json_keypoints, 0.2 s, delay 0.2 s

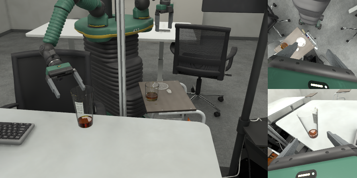R 495 -665 879, 86 -7 -50, -8 -100 0, 110. L 373 82 1026, 0 0 -100, 0 100 0, 110. Base. Camera 1429 -1143 1390, -66 61 -44, 68 74 0
{"right": {"points": [391.4, -657.3, 939.6, 499.8, -600.4, 879.2, 490.1, -730.0, 879.5]}, "left": {"points": [373.0, 82.7, 1145.7, 373.1, 147.2, 1025.5, 373.2, 17.5, 1025.9]}, "base": [0.0, 0.0, 0.000]}

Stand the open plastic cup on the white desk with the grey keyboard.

{"right": {"points": [390.1, -658.0, 939.9, 498.3, -600.8, 879.6, 488.8, -730.4, 879.7]}, "left": {"points": [373.2, 82.4, 1145.8, 373.3, 146.9, 1025.6, 373.4, 17.2, 1026.0]}, "base": [0.0, -0.2, 0.000]}
